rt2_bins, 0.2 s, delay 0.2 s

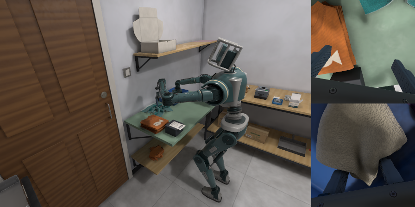R 646 -228 29, 11 -1 -99, -59 -81 -6, 52. L 509 205 180, -1 0 -100, -43 -90 0, 110. Base. Camera -296 1209 806, 60 -67 -43, -76 -64 -7

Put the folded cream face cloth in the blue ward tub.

0 126 130 148 127 134 128 134 128 128 128 128 128 128 0 128 128 128
